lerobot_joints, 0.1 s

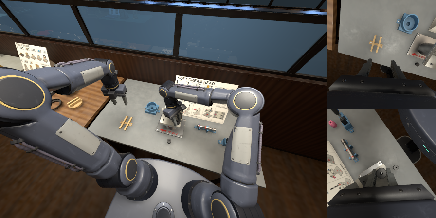R joints -18 63 41 79 -49 98 -169, 395 38 173, -19 -36 -91, -88 48 -1, 28. L joints 14 5 -4 102 -20 68 2, 373 381 263, 0 0 -100, 23 -97 0, 55. Torso joints 517. Base. Camera 45 23 743, 58 17 -79, 28 -96 0
{"right_j1.pos": -17.5, "right_j2.pos": 62.9, "right_j3.pos": 41.1, "right_j4.pos": 79.3, "right_j5.pos": -48.5, "right_j6.pos": 97.5, "right_j7.pos": -169.0, "right_grip.pos": 25, "left_j1.pos": 14.5, "left_j2.pos": 4.6, "left_j3.pos": -3.6, "left_j4.pos": 101.8, "left_j5.pos": -20.1, "left_j6.pos": 68.3, "left_j7.pos": 1.9, "left_grip.pos": 50, "t1.pos": 517.1, "forward.pos": 0.0, "left.pos": 0.0, "turn_left.pos": 0.0}

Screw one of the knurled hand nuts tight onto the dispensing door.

{"right_j1.pos": -17.3, "right_j2.pos": 62.9, "right_j3.pos": 41.2, "right_j4.pos": 79.6, "right_j5.pos": -48.4, "right_j6.pos": 97.1, "right_j7.pos": -169.0, "right_grip.pos": 34, "left_j1.pos": 14.5, "left_j2.pos": 4.6, "left_j3.pos": -3.6, "left_j4.pos": 101.8, "left_j5.pos": -20.1, "left_j6.pos": 68.3, "left_j7.pos": 1.9, "left_grip.pos": 50, "t1.pos": 516.9, "forward.pos": 0.0, "left.pos": 0.2, "turn_left.pos": 0.0}
